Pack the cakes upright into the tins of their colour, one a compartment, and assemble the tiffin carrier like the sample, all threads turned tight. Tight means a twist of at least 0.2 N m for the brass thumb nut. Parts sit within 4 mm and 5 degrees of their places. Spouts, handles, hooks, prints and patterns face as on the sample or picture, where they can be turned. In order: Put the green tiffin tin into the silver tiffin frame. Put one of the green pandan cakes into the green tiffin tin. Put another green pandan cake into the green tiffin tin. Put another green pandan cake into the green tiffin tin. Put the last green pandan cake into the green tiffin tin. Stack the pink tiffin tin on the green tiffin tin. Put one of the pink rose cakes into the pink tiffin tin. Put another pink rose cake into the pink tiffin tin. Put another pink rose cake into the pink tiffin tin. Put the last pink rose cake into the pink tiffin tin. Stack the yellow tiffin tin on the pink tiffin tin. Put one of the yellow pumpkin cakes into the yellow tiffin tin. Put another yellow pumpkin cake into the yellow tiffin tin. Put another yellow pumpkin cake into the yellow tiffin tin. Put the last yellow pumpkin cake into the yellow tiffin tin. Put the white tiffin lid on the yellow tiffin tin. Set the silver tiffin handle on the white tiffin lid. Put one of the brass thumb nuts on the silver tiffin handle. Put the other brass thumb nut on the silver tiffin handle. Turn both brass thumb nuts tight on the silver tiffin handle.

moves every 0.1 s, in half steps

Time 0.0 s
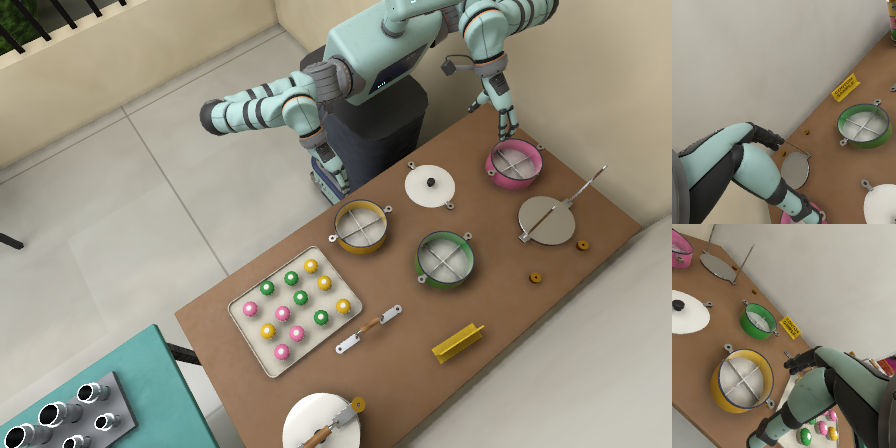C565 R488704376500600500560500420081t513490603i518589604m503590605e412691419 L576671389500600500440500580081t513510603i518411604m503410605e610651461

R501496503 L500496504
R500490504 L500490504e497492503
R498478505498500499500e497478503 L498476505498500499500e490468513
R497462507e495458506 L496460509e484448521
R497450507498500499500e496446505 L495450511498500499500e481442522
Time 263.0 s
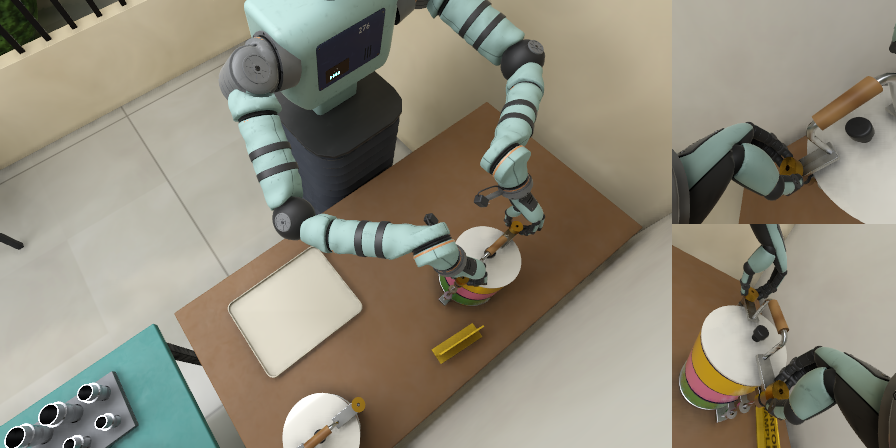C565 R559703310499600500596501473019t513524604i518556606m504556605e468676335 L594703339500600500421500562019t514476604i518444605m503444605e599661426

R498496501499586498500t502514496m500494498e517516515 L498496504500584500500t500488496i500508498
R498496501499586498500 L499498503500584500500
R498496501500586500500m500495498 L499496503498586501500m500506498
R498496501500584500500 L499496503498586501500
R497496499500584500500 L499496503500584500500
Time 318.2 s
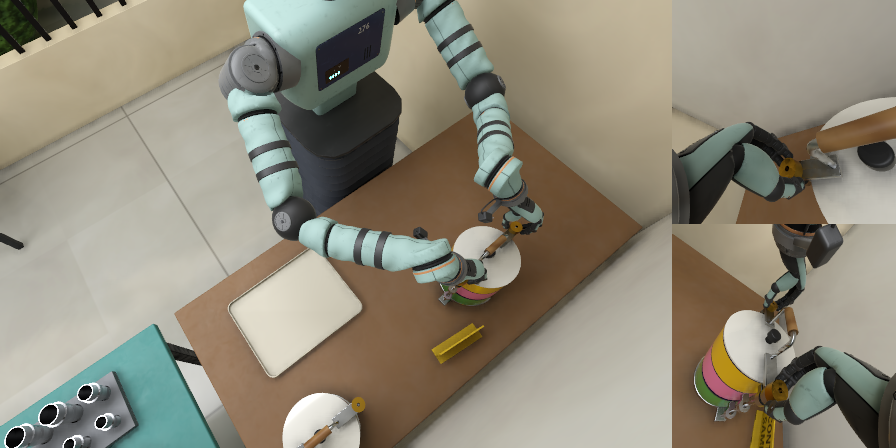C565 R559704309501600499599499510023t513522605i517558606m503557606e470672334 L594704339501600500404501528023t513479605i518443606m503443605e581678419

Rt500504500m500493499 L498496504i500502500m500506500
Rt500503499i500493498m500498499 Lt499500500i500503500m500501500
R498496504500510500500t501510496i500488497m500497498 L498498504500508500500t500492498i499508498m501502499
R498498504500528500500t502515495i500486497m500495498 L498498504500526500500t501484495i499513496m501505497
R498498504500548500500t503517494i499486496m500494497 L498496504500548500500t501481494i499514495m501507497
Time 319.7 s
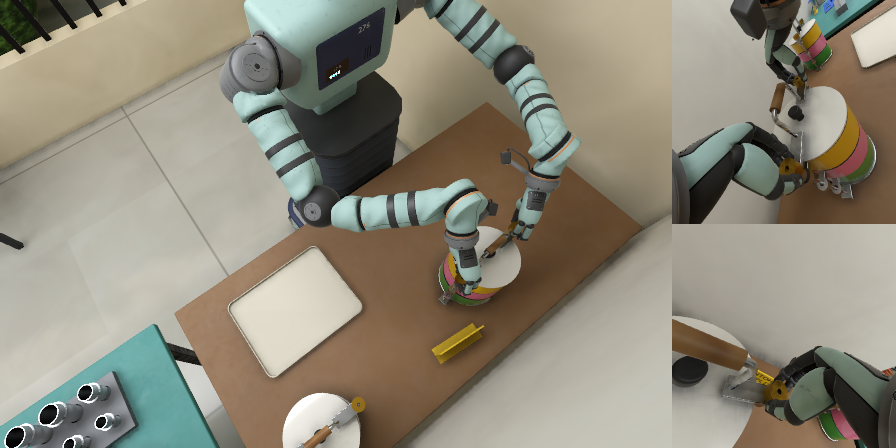C565 R559704310500600500517500401018t512523604i519554606m504553605e483678343 L594704340501600500521500598018t514476604i518446605m503445605e599672434

R498496501500506500500t501502500i500499500m500499500 L498496501500506500500t500499500i500501500m500501500
Rt501500500i500501500m500501500 Lt500501500i500499500m500499500
Rt501499500i500502500m500502500 Lt500501500i500499500m500498500
Ri500503500m500503500 L498496501t500501500i500498500m500498500
Rt501499500i500503500m500503500 Lt500502500i500498500m500497500
Rt501495500i500506500m500505500 Lt499505500i500494500m500495500
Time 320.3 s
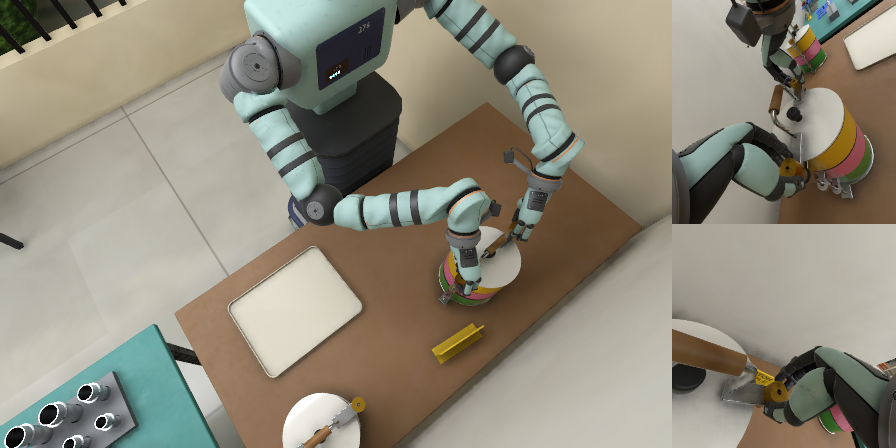C565 R559704310500600500514500401025t512520605i519559606m504557605e484678344 L594704340501600500524500597025t514479605i518442606m503441605e599672434

Ri499504499m500505500 Lt499505500i500495500
Rt500497500 Lt499503500i500497500
Lm501499500
R497496502500492500500 L499496503500492500500
R497498502500474500500 L499496503500474500500
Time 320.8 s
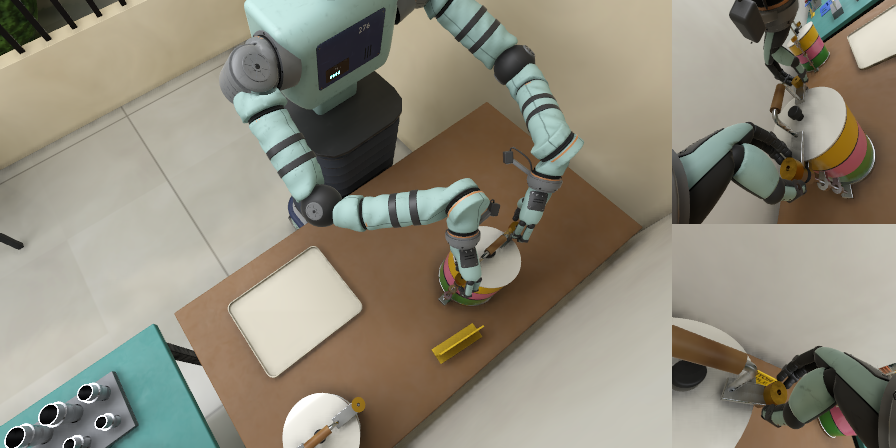C565 R559704309500600500520500402033t513516605i518562605m504562605e483678343 L594704340501600500518500598032t513483605i518438606m504438605e599672434

R497498502500452500500 L497496502500452500500
R497496502500432500500 L496498500500432500500
R497496502500420500500t500501500 L496498500500420500500
R496496500502414499500 L497496499499416498500
R496496500502414499500 L497496499499414498500
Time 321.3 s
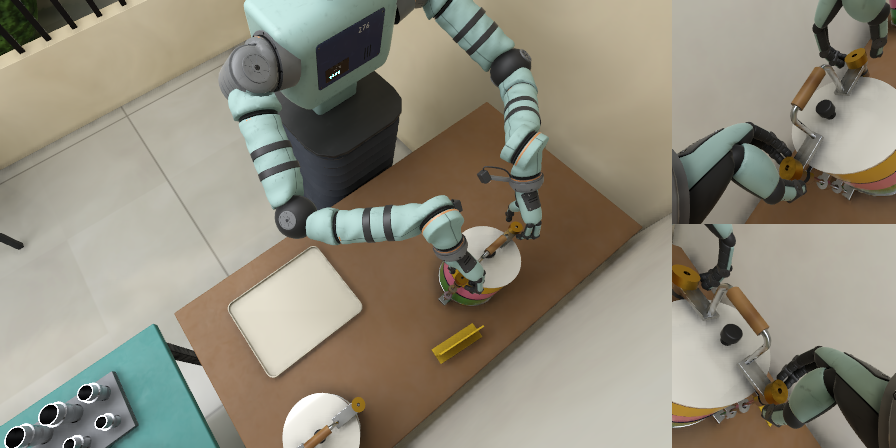C565 R559704310499600499578500438032t513517605i518562605m504562605e470676336 L594704340501600500451500587032t513483605i518438606m504438605e597674433

R497498502502416499500 L497496499498414501500
R498498501502416499500 L498496501500414500500
R498496501500414500500 L498496501500416500500
R498494501500428500500t500505500i500496501m500496501 L498496501499430498500t500494500i500507500m500505500
R499494503501458497500i500501500m500496500 L498498504501458497500
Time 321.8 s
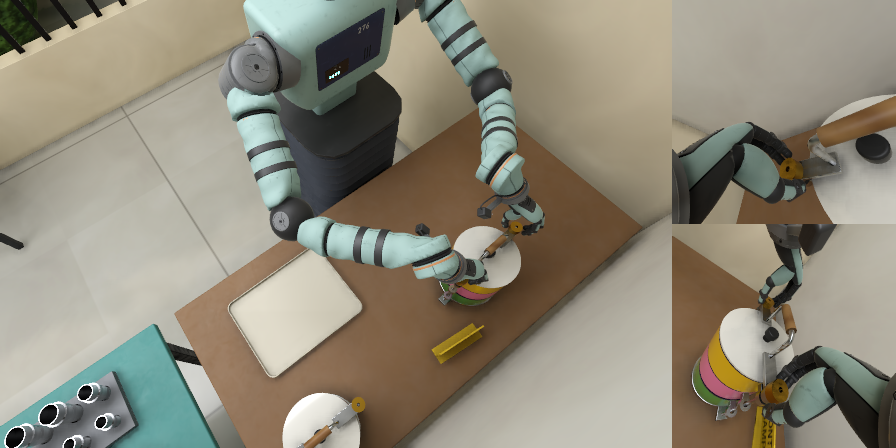C565 R559704309500600499600500506028t513519605i518561605m504560606e469672333 L594703339501600499405501532027t513481605i518441606m504440605e584676420

R499496503501482497500t500505500i500502500m500495500 L498498504502480499500i500507500m500505500
R499496503500494500500t500505500m500494500 Lt500495500i500505500m500505500
Rt500504500 Lt499500500i500502499m500503500
Rt500502500m500501500 Lt500493498i499507498m500502499
R498498504500508500500t500507498i500495499m500497498 L498498504500510500500t501485495i499512496m500504498
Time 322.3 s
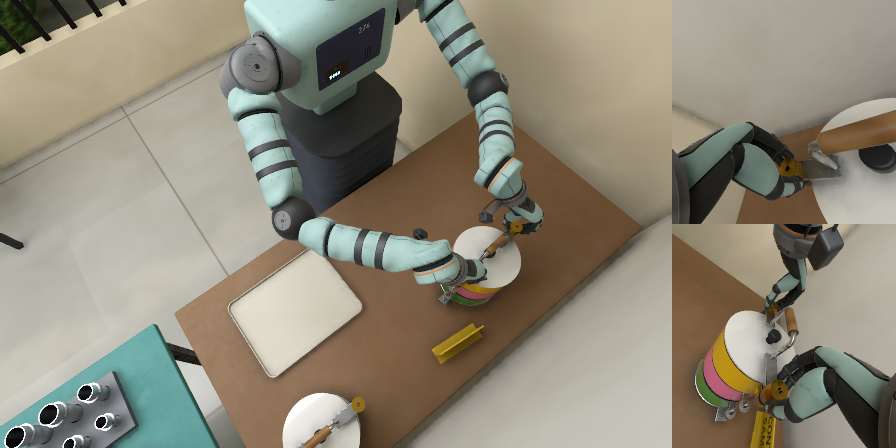C565 R559704309500600500600500510024t513523605i518563605m504557606e469671333 L594704339501600500404501528021t513477604i518444606m504444606e582676418

R498498504500526500500t501515495i499490498m500494497 L498498504500528500500t502478492i499516494m500507496
R499496503498544501500t502521492i499486497m500491497 L498496504500544500500t502480493i499516494m500507497
R500496504500554500500t502514496i500493499m500493498 L499496506500558500500i499517494m500508497
R500496504500558500500t501512496i500495499 L499496506501568502500
R502496503500558500500t501514495i500493498 L499496506501570502500i499516495
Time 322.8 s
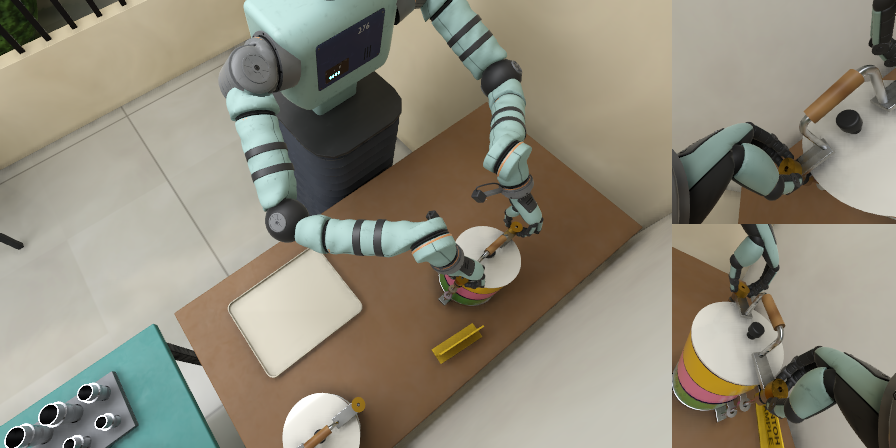C565 R559704310500600500594500465020t513525604i518559605m503556605e466673333 L593704339501600501430500571018t514475604i518446605m503444605e591676427

R501496502500560500500t502517494i499492498m500493497 L500496504500570500500
R501496502499560498500t502520493i499491498m500493497 L500496504500570500500
R501496502499550498500 L500496504501570502500
R501496502500532500500t502520493i500490498m501492498 L500496504499570503500t500481493
R499496503500516500500 L502496503498558501500
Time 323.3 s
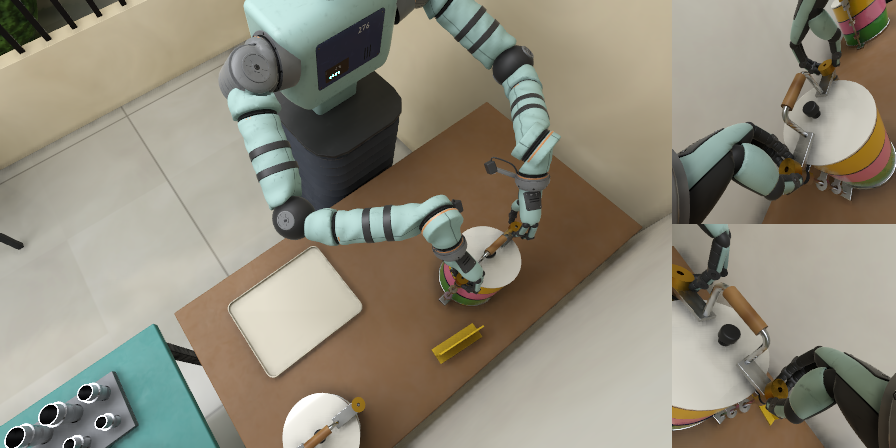C565 R559704310500600499570499429019t513525604i518558605m503555605e469675335 L593704340501600500488500599018t514476604i518446606m503445605e599673435

L501496502500536500500
R498496501 L501496502500518500500
hold
Lt499482494i499513495m501505498
Lt499480493i499515495m501506498
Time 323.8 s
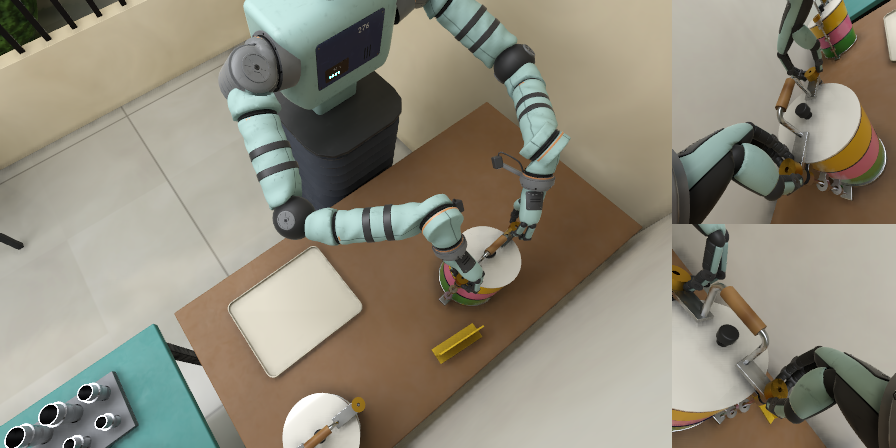C565 R559704310501600500569499428018t513525604i518558605m504555606e469675335 L593704340501600500501500600018t514476604i518446605m503445605e599673435

hold
hold
R501496502
L501496502
R502496503
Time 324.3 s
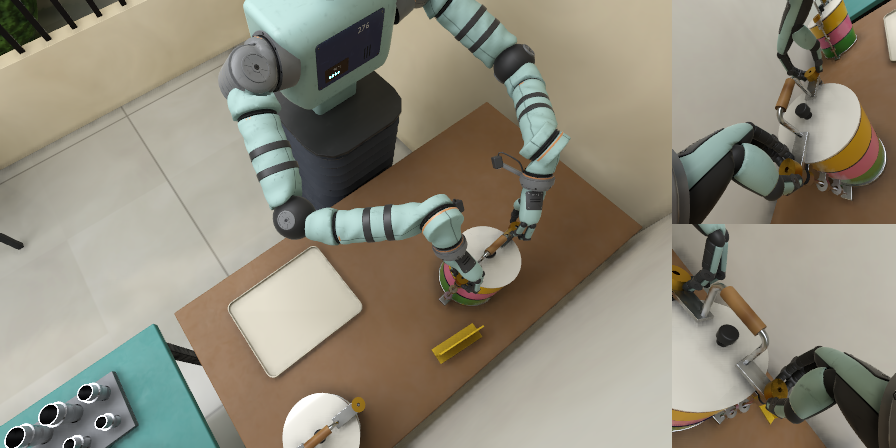C565 R559704310500600500569499428018t513525604i518558605m504555606e470675335 L593704340501600500500500600018t513476604i518447606m504445605e599673435

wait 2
Rt502517495i499492498m500493498 Lt500483495i499512496m500505498
Rt501506498i500497499m500497499 Lt500494499i500504499m500502500
Rt500499500i500501500m500501500 Lt500501500i500499500m500499500
Rt500499500
R499496503t500499500i500502500m500502500 Lt500501500i500498500m500498500
Rt500499500i500503500m500503500 Lt500501500i500498500m500497500
Rt500495499i500505500m500507499 Lt500504500i500494500m500495500
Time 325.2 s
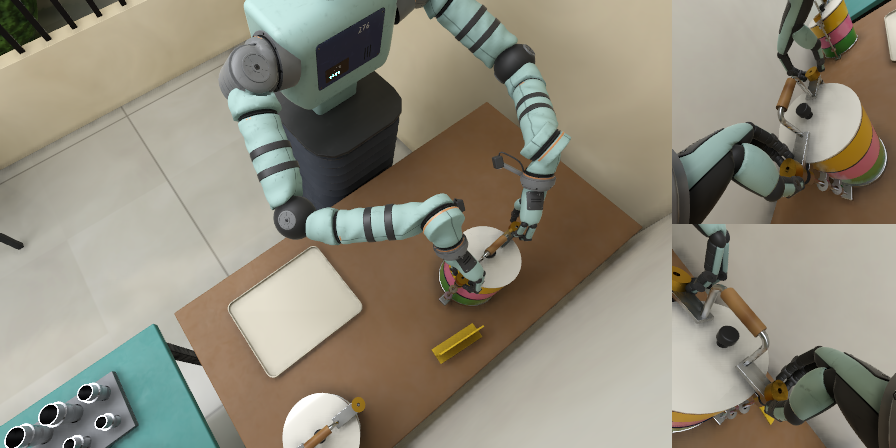C565 R559704310500600500569499428024t512522605i518560605m503557606e470675335 L594704340501600500500500600023t513479605i518444606m504442605e599673435

Rt501493500m500506500 Lt499506500i499492500m500495500
Rt501495500i500502501m500503500 Li499495500m500497500
Ri500499500 Lt500502500
hold
Ri500499500
R498496501500498500500t500501500 L498496501500498500500t500499500
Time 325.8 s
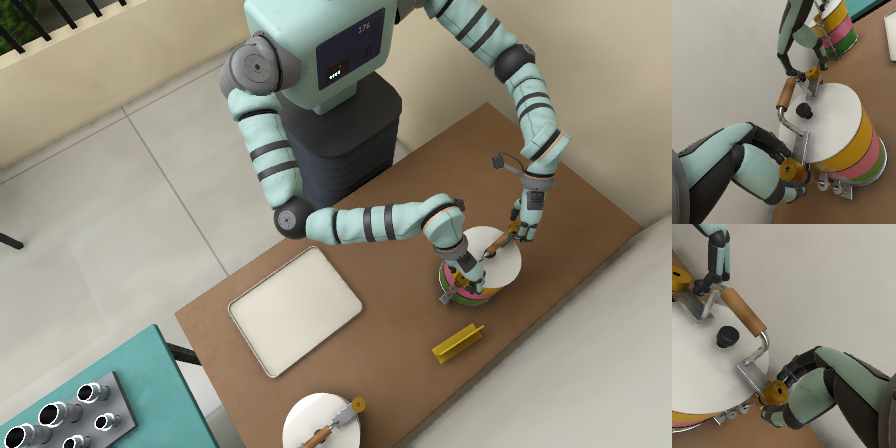C565 R559704310500600500569499428034t513516604i518562605m503562606e470675335 L594704340501600500500500600034t513484605i517437606m504438605e599673435

R498496501500484500500 L498496501500482500500
R498496501500466500500 L497498502500464500500
R497498502500466500500 L497498502500450500500
R497496502500476500500 L498496501500440500500
R499496503500482500500 L498496501499436498500
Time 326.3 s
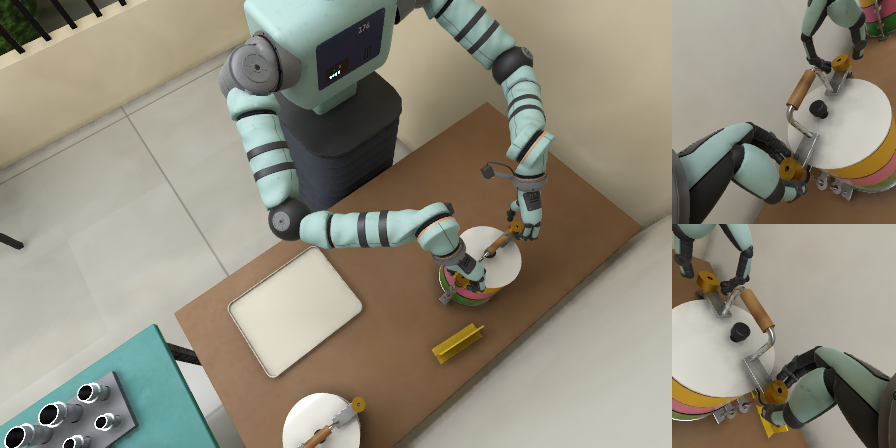C565 R559704310500600499584500446033t513517604i518562605m503562606e467674334 L594704340500600500464500593033t513483605i517437606m504438605e598674433

R499498503502484499500t500499500 L498496501499438498500
R498498501511484495500 L498496501500456500500
R496498498520482490500 L497496502498476501500t500501500
R496498498526480488500 L499498503493482507500
R496498498529480489500 L502498506485482517500
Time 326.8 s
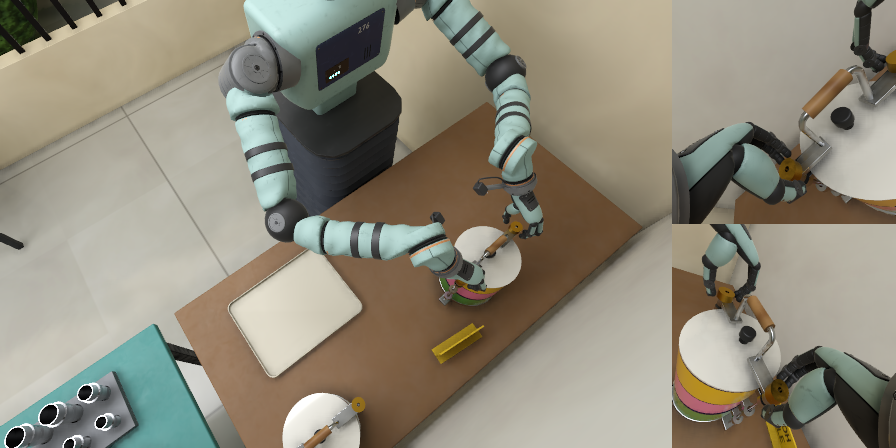C565 R559704310505599513592500461034t513516604i518562605m503562606e466674333 L594704339498600497432501573033t513484605i517437606m504438605e594675430

R497498499529482489500 L503498508480482520500e508514523
R499498498527482490500 L504498507477482519500
R499500498528480492500 L502500506477480519500
R499500498529480493500 L502500506477480519500
R499500498529482493500 L502500506476482518500
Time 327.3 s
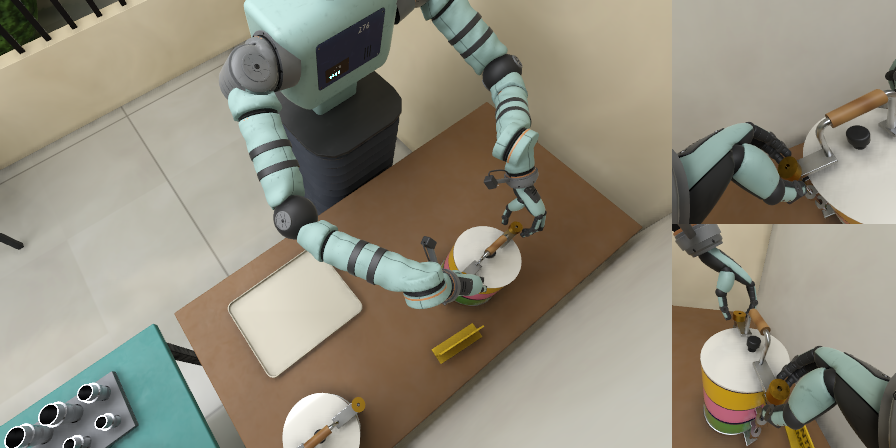C565 R559704309508591541598500479034t513516604i518562605m503562606e471672334 L594704340482595475419500559034t513484605i517437606m504438605e595681437

R499500498527482494500 L500500507475482516500
R498498501517488496500 L500500507474480514500
L500500507475480513500
L498498504484488508500
hold
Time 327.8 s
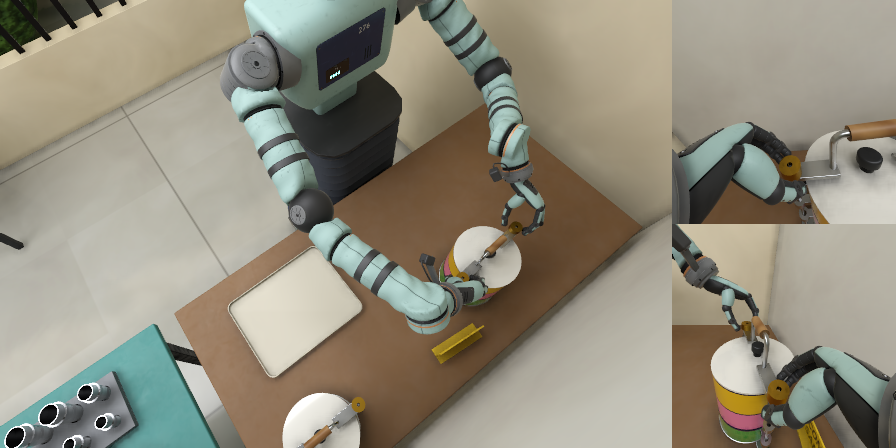C565 R559704309507584554599500488034t513516604i518562605m503562606e478668335 L594704340476584451411501545034t513484605i517437606m504438605e593689444

hold
hold
hold
hold
hold
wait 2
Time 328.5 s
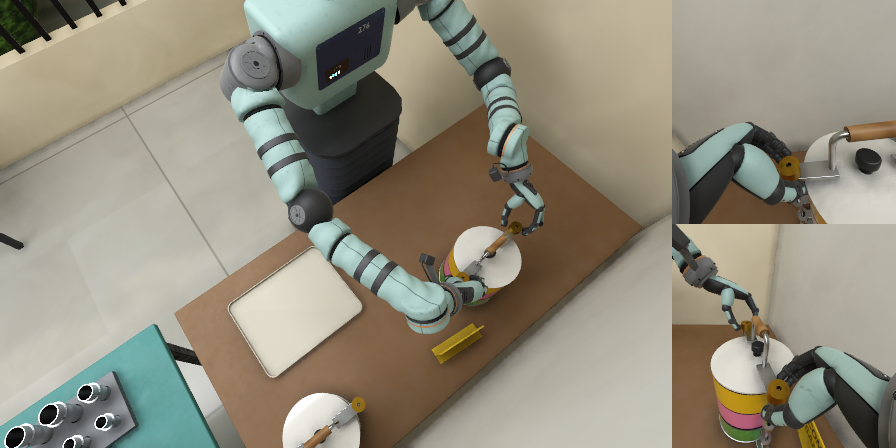C565 R559704309507584554599500488034t513516604i518562605m503562606e478668335 L594704340476584451411501545034t513484605i517437606m504438605e593689444

R496496505
hold
hold
hold
R501496502t500505500i500495500m500494500 L502496503499500503500t500495500i500507500m500505500
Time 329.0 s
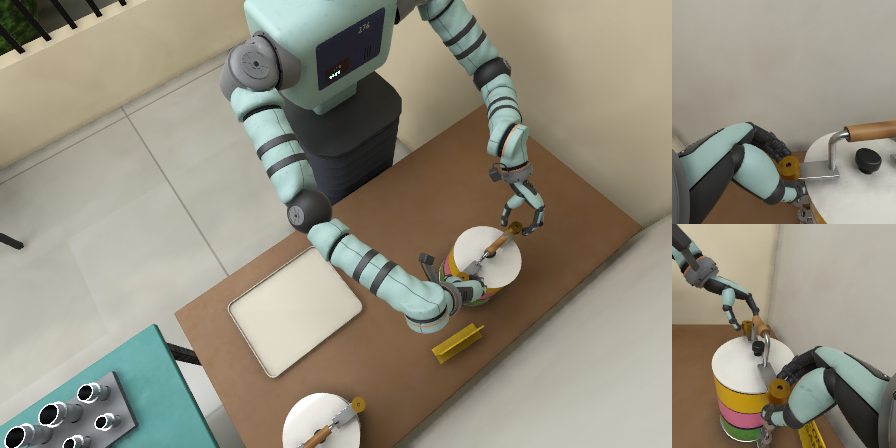C565 R559704309507584554599500488033t513516604i518562605m503562606e478668335 L594704340476584451411501545033t513484605i517438606m504438605e593689444

R503496501t500510500i500489500m500489500 Lt500489500i500512500m500511500
R501496502501500502500t500512500i500489500m500489500 L502498503t500495500i500505499m500502500
Rt500508498i500495498m500498498 Lt501486496i500510496m500503498
R498496504500500500500t502520492i499489495m500495496 Lt503474489i499517492m500507496
Rt503532484i499481491m500491494 Lt504466483i499522490m500510495
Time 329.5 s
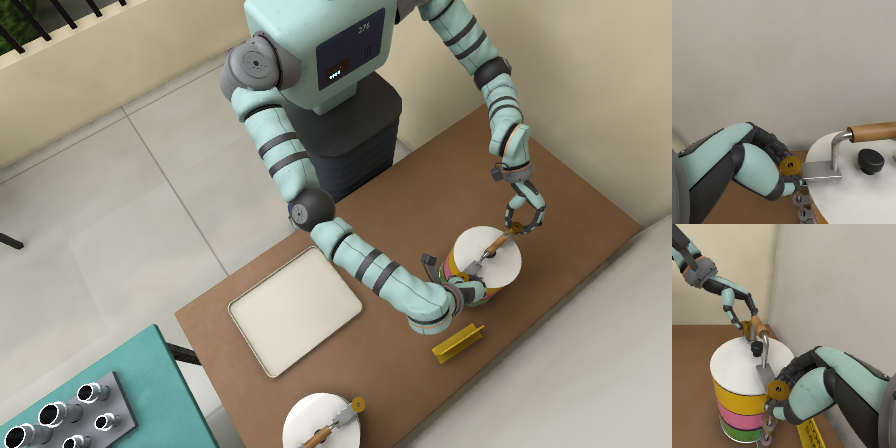C565 R559705309506584554599501488019t513523604i518555605m503555605e480667336 L594705340475584451411500545019t513476604i517444605m503444604e593689444

Rt504533484i499480491m501489495 Lt503468485
R498494501500502500500t503533484i499478491m501488495 L501496502500504500500t503468484i500524490m501511496
R498494501500514500500t503532485 L501496502500516500500m501510497
R497494502500526500500t502527488i495483493m500489496 L503496501500530500500
R495494503499530498500t505531485i491485493m500487495 L500494500500538500500
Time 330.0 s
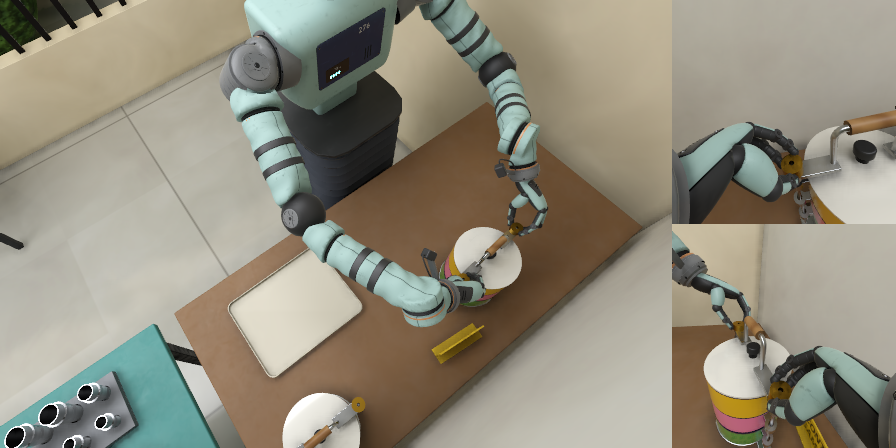C565 R560704309513584552597501475016t511525603i522552604m503556605e474671335 L595705340468584457419499559014t510473603i528446605m504445604e595687446

R494496502499532498500t506532484i492484493m501486495 L500494500498538501500t507471486i489523490m500510496
R493498500502532499500i497481492 L502496499497538499500
R493498500502528499500t507531485 L502502499499536498500t511470485i491522490m501517493
R494498499500518500500 L504506502502520499500
L504506502
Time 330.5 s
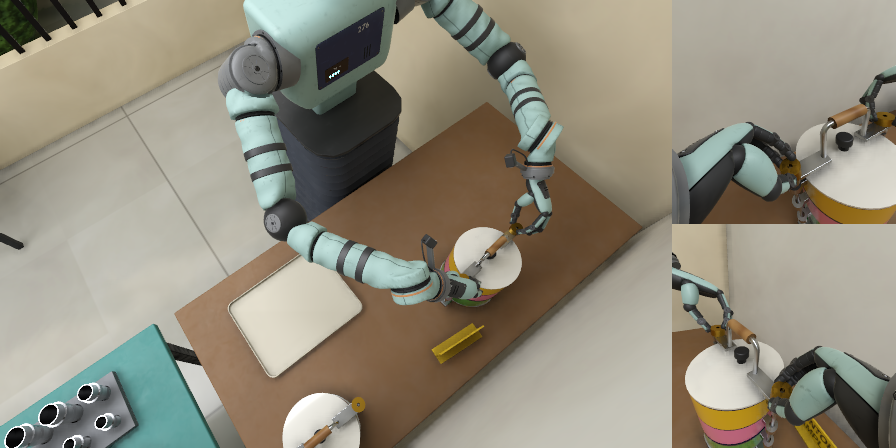C565 R560704310526584548588499453016t512526603i518554605m504557605e464677335 L594703340457583465439501579014t508472603i521447605m501443606e600681447

Lt509469484i495523490m502516494
hold
Rt505523490i499484493m500488495 Lt507475489i496517493m502511496
Rt502508498i500494499m500496499 Lt502491498i498505498m501503499
Rt500499500i500501500m500501500 Lt500501500i499499500m500499500
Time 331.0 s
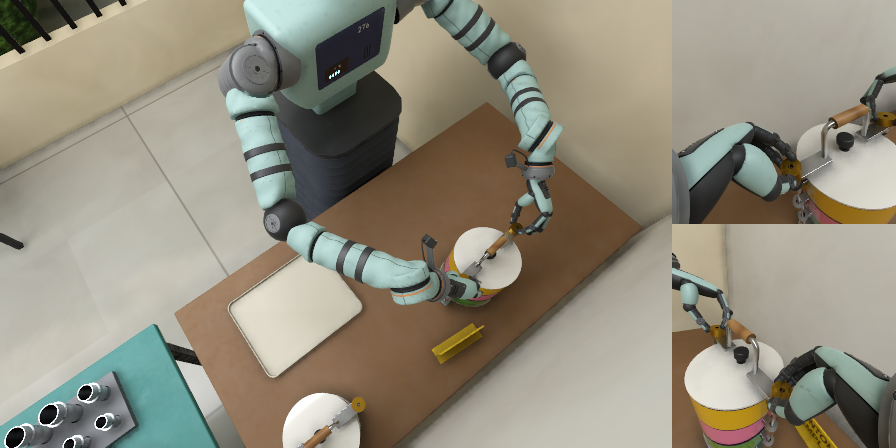C565 R560704309526584548588499453018t511526603i518555605m503558606e464677335 L595703340457583465439501579015t507473603i522448605m502444606e600681447

Rt500499500i500501500m501501500 Lt501501500i499498500m500498500
Rt500498500i499501500m501501500 L501508502503500501500t501502500i499497500m499498500
Rt500498500i499501500m500502500 Lt501502500i499496500m499497500
Rt500493500i499504499m500505499 Lt501507500i500492501m500495500
Ri499506499m500505499 L502506503t503509500i499488501m501494499
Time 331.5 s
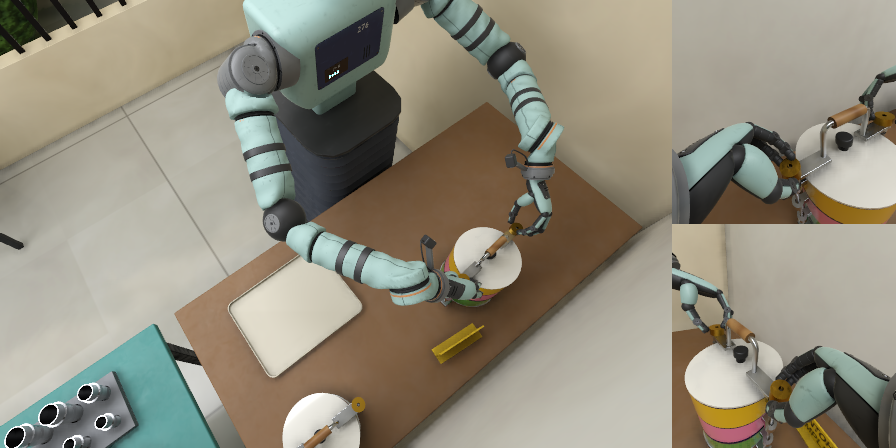C565 R559704309525584548588500453028t511521603i518560605m503563605e464677335 L594703340456583466439501579023t508479603i521447604m501438606e600681447

Rt501494501i500506500m500503500 Lt504507501i497486501m502498499
Ri500503500m500499500 Li496486501
R501498502500498500500i500499500 L500502500502496499500t502501501i495493500
R500496500500486500500 L497498499502484499500i498502500
R500494496500474500500 L496496500500470500500t501500500i500505500
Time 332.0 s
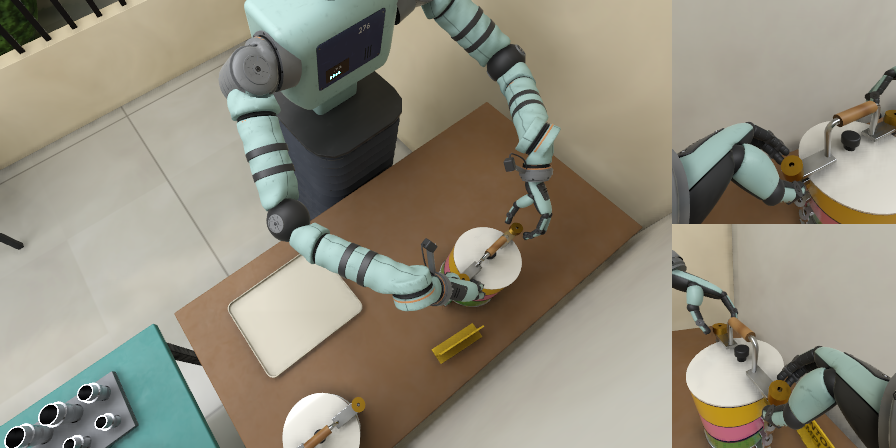C565 R560704308522584550592500460034t512516604i517562605m504563605e466676334 L595705340460584463432500573035t512484604i517434605m503437605e600682447

R501494497500470500500 L494496502500464500500t501500500
R501496502500470500500 L497496502500462500500
R501498502500470500500 L497498502500462500500
R501496502500470500500 L495498503500464500500
R499496503498482501500 L497496502500478500500
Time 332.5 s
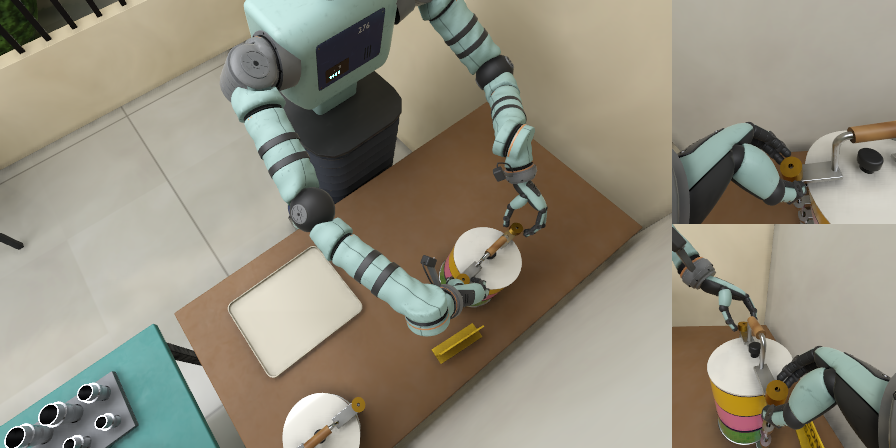C565 R560704308507584554599500487034t512516604i517562605m504563605e479667335 L595704339474584452411499546034t513484604i517437605m503437605e594688444

R498496504498494501500
hold
R498496504
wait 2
Rt500506500i500496500m500495500 L497498502t500495500i500505500m500505500
Rt500511500i500490500m500489500 Lt500489500i500510500m500511500
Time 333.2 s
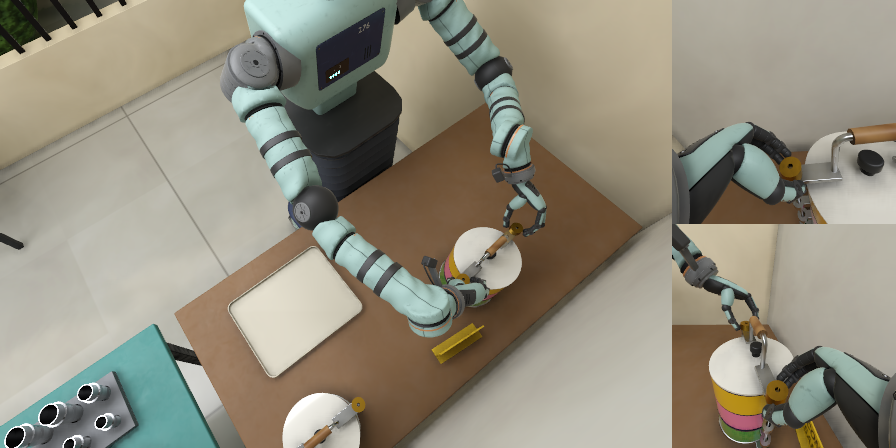C565 R560704308506584554599500488029t512519605i517560605m504560605e481666336 L595704339475584451411500546029t513482604i517440605m503440605e593688443

Rt500511500i500489500m500488500 Lt500489500i500511500m500511500
Rt501504499i500498500m500499500 Lt500496499i500502499m500501499
Rt502517494i500492497m500498498 Lt502484494i500509496m501503497
Rt504530487i499484493m500494496 Lt503471488i499518493m501508496
Rt504534483i499480491m500491495 Lt504467484i499522491m501511495
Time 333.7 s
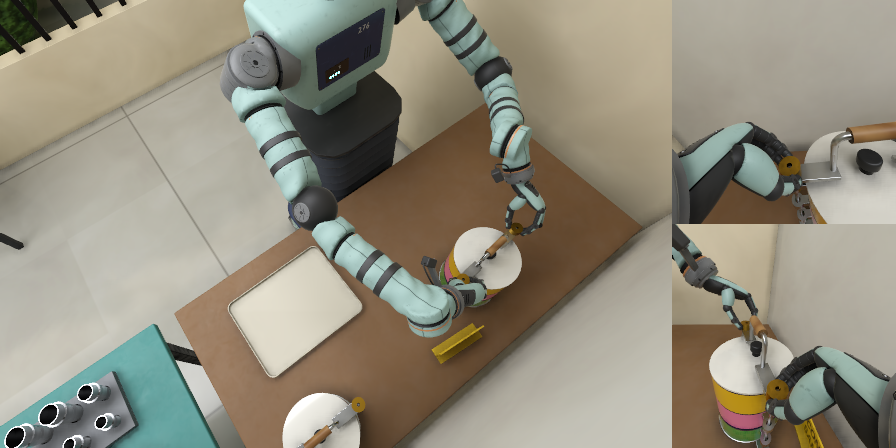C565 R559705308506584554599500488018t512524604i517556605m503555604e481666336 L594704339475584452411500546019t513475604i517444605m504444605e593688443

R499496506500504500500t504532484 L499496503499502498500t504469485m500511496
R499496503500514500500t505533484i500477490m501489496 L501496502499516498500t504468484i500524490m500513495e516484506
R497496502500526500500 L503496501500530500500
R498496504499532498500 L503496501500536500500
R496496505499532498500 L504496502500538500500i498522491m501512496
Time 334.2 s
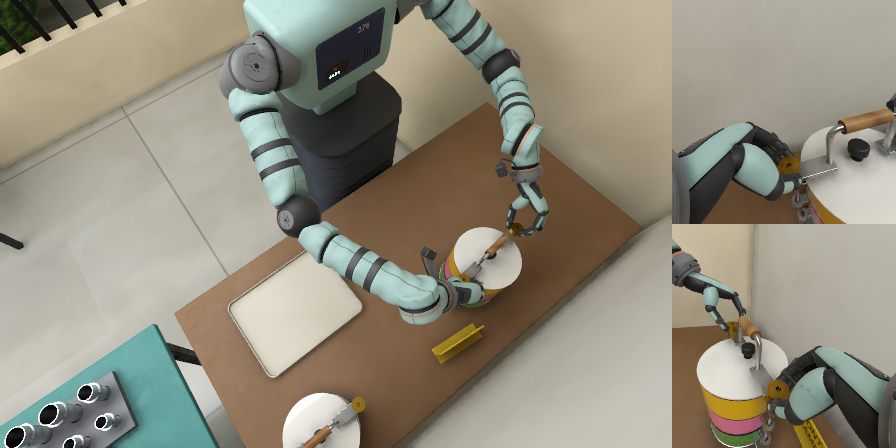C565 R560704308517584551595500469018t511525604i517555605m503555604e472672335 L594705339465584458424500564017t514475604i519446605m503445604e597684446

R496496505500532500500 L504496502500538500500
R498496504502530499500 L504496502500536500500
R498496504502518499500 L504496502500522500500
hold
hold
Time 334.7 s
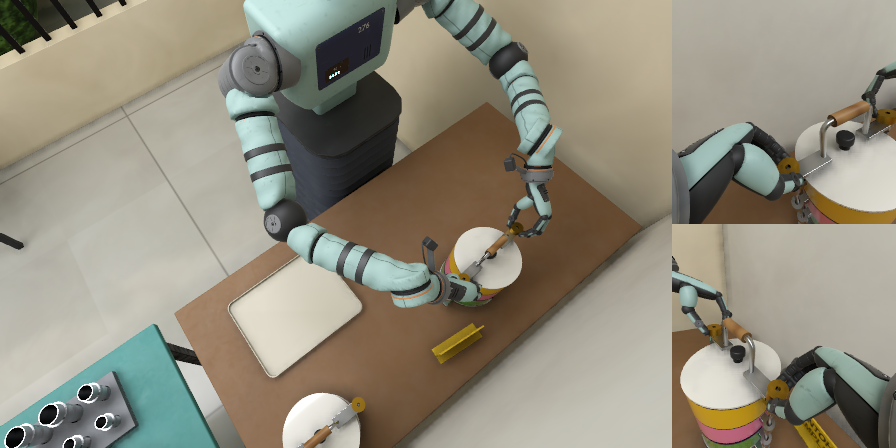C565 R560705308525584548588500453018t512525604i517555605m503554604e464676334 L595704339458584466438501579017t515476604i514446604m503446604e601680446

hold
Lt501467483m501510496
R498496501500508500500 L500496504501510502500
R497496502500520500500 L501498502501526502500
R495496503500528500500 L503498501500534500500
R495496503499532498500 L503496501500538500500
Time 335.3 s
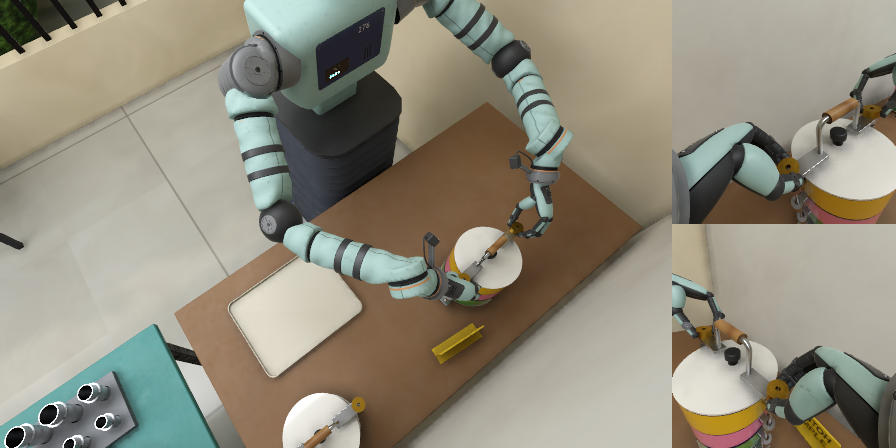C565 R560705309531584545581501442018t512525604i517556605m504554605e461678334 L595704339453584473452501588017t514476604i514446604m503446604e601678445

R497496502500532500500 L503496501501538502500t500467483
R497496502500532500500 L503498501501538502500
R497496502500524500500 L503496501500530500500
R497496502500512500500 L501496502500514500500
hold
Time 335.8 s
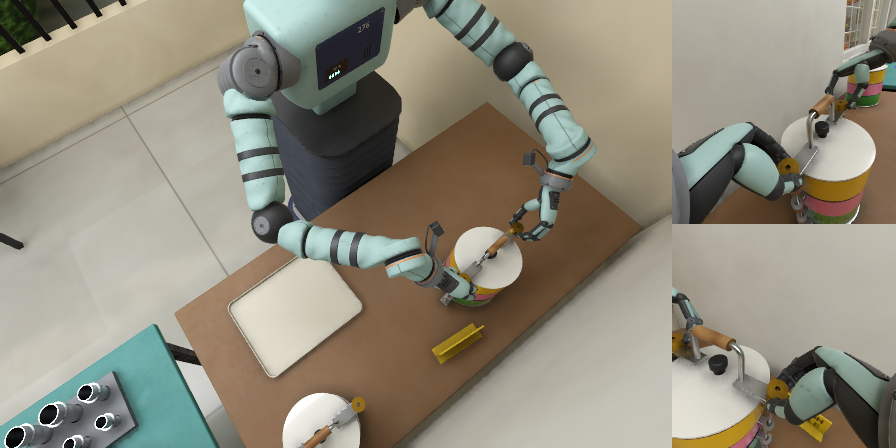C565 R560705309541584536566500424018t512525604i517555605m504554604e457680335 L595704339447584487478501598017t514476604i514446604m503446604e600675439

Lt499466483
hold
R498496501500506500500 L501498502502508499500
R497496502500520500500 L503498501502520499500
R497496502500528500500 L503498501500526500500
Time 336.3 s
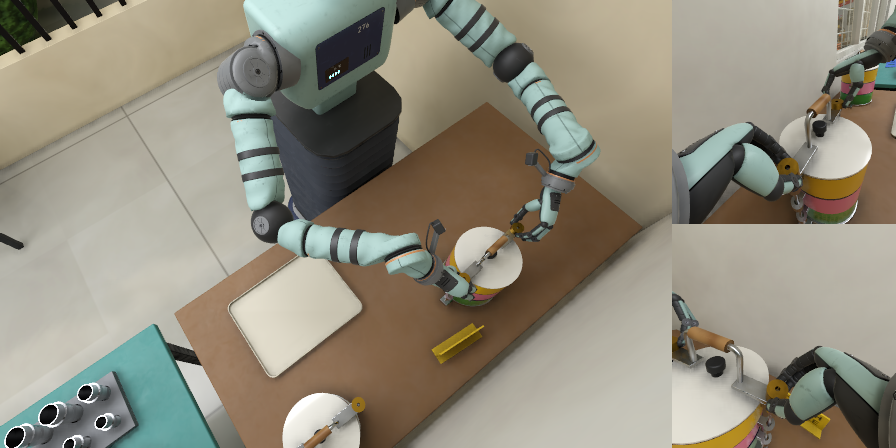C565 R559705309544584533560500420018t512525604i517555605m504554604e456681336 L595704339446584492485500599018t513476604i514446604m503445604e600674437

R498496501500532500500 L502498499500530500500
R498496501498532501500 L500498500502530499500
R497496502498532501500 L500498500502530499500
R497496502500526500500e508508505 L498498501500524500500
R497496499 L499498503500512500500
